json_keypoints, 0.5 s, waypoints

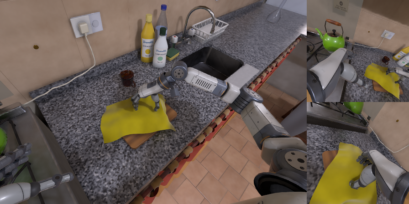R 508 -158 91, -6 14 -99, 70 72 6, 69, tips 15 1 123, 21 85 125, 4 85 125, -13 84 122, -28 88 109. L 416 189 289, 28 -75 -60, -93 -36 1, 96, tips 15 12 123, 21 -106 124, 4 -106 125, -13 -107 122, -28 -104 102. Camera 214 109 612, 44 -47 -77, -67 -74 7
{"right": {"points": [514.2, -174.1, 209.4, 476.6, -189.6, 88.1, 538.5, -126.2, 93.3], "thumb": [15.0, 1.0, 123.1], "index": [21.2, 84.8, 125.5], "middle": [3.6, 84.8, 125.3], "ring": [-12.5, 83.6, 121.9], "little": [-28.2, 87.7, 109.3]}, "left": {"points": [382.5, 279.0, 361.7, 362.2, 168.6, 289.8, 470.5, 210.2, 288.9], "thumb": [15.0, 12.0, 123.1], "index": [21.1, -105.6, 124.2], "middle": [4.0, -106.2, 125.3], "ring": [-12.6, -106.9, 121.5], "little": [-28.1, -104.4, 102.2]}}

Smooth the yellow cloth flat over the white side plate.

{"right": {"points": [500.4, -201.5, 225.5, 482.1, -220.1, 100.9, 523.9, -147.4, 112.8], "thumb": [15.0, 7.0, 124.1], "index": [21.3, 86.4, 125.4], "middle": [3.6, 86.6, 125.5], "ring": [-12.5, 86.9, 121.8], "little": [-27.2, 88.7, 109.3]}, "left": {"points": [382.3, 279.1, 361.7, 362.0, 168.7, 289.8, 470.3, 210.4, 288.9]}}
